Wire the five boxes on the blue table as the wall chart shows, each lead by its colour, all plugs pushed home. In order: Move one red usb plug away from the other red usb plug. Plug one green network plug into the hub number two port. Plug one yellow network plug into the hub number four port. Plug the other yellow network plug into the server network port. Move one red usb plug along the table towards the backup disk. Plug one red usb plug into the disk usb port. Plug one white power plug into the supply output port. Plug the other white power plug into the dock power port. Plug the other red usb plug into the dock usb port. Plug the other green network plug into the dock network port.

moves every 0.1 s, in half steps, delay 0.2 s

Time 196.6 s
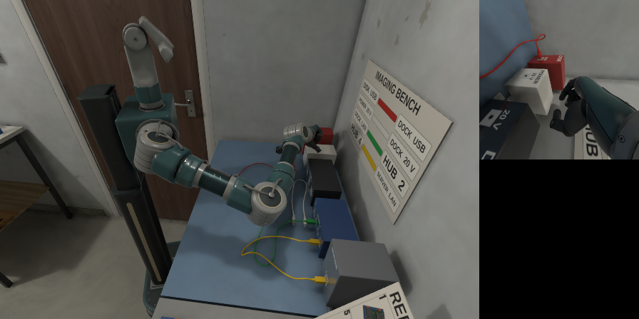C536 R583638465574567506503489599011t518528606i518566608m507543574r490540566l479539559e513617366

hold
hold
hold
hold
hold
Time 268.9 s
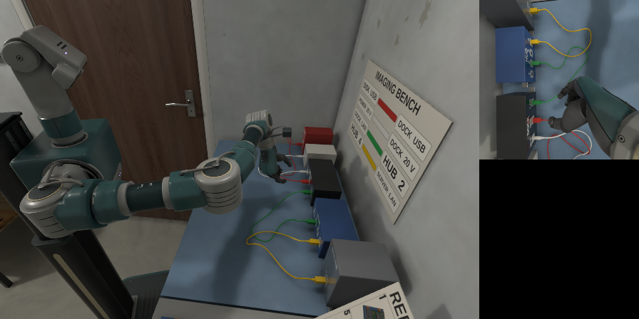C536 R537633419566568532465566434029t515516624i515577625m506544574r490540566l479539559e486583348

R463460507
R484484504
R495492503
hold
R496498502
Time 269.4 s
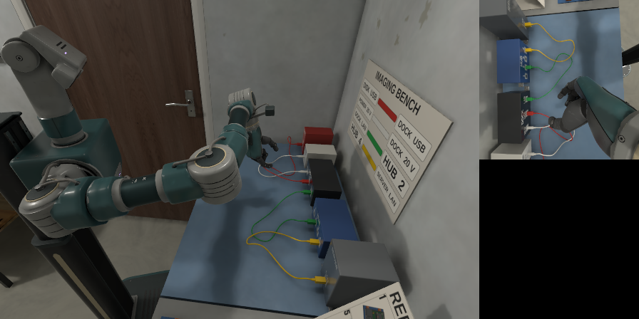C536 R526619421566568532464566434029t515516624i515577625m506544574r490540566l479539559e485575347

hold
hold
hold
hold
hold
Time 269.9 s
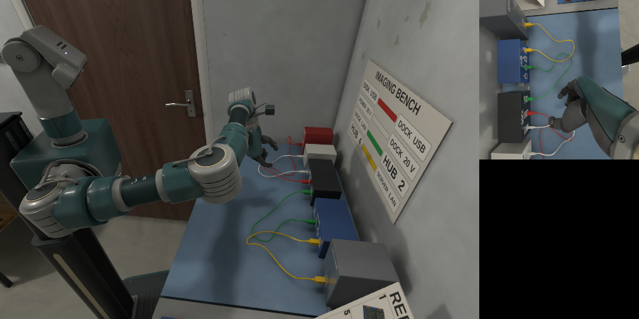C536 R526618421566568532464566434029t515516624i515577625m506544574r490540566l479539559e485575347

hold
hold
hold
hold
hold
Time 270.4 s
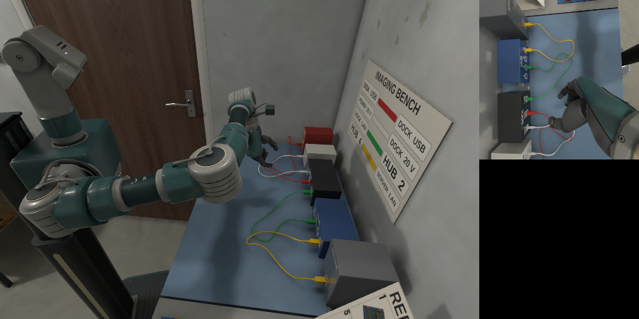C536 R526618421566568532464566434029t515516624i515577625m506544574r490540566l479539559e485575347

done
